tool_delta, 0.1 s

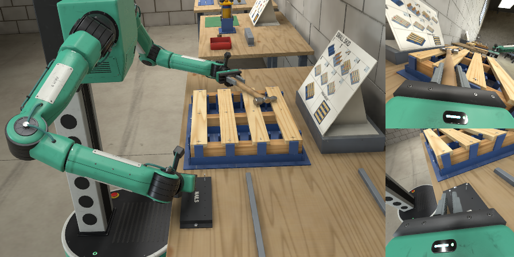R -64 704 1070, 24 46 85, 96 0 -28, 14. L 166 645 1733, 39 -3 -92, -92 -5 -38, 32. Base. Camera 749, -3 45 89, 100 6 0

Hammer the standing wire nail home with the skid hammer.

R500500500 L497501500499499500468 B500500500
